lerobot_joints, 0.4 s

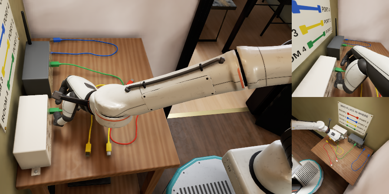R joints 13 26 98 -75 42 130, 744 -274 58, 55 -5 -84, -9 -100 0, 16, tips 24 40 155, 24 94 157, 9 61 99, -14 58 86, -31 58 77. Torso joints 374. Base. Camera 673 212 717, -25 -60 -76, -96 21 16
{"j1.pos": 13.3, "j2.pos": 26.1, "j3.pos": 98.2, "j4.pos": -75.3, "j5.pos": 42.4, "j6.pos": 130.3, "grip.pos": 12, "thumb_x.pos": 23.6, "thumb_y.pos": 40.4, "thumb_z.pos": 154.6, "index_x.pos": 24.1, "index_y.pos": 93.5, "index_z.pos": 156.6, "middle_x.pos": 9.4, "middle_y.pos": 61.4, "middle_z.pos": 98.7, "ring_x.pos": -14.1, "ring_y.pos": 58.1, "ring_z.pos": 86.0, "little_x.pos": -30.9, "little_y.pos": 57.6, "little_z.pos": 77.3, "t1.pos": 373.7, "forward.pos": 0.0, "left.pos": 0.0, "turn_left.pos": 0.0}

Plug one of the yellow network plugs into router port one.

{"j1.pos": 15.1, "j2.pos": 19.7, "j3.pos": 106.0, "j4.pos": -78.9, "j5.pos": 31.8, "j6.pos": 131.1, "grip.pos": 12, "thumb_x.pos": 23.6, "thumb_y.pos": 39.6, "thumb_z.pos": 154.9, "index_x.pos": 23.9, "index_y.pos": 94.0, "index_z.pos": 156.8, "middle_x.pos": 8.7, "middle_y.pos": 61.7, "middle_z.pos": 105.6, "ring_x.pos": -14.1, "ring_y.pos": 56.1, "ring_z.pos": 91.0, "little_x.pos": -30.2, "little_y.pos": 56.4, "little_z.pos": 83.1, "t1.pos": 373.6, "forward.pos": 0.0, "left.pos": 0.0, "turn_left.pos": 0.0}
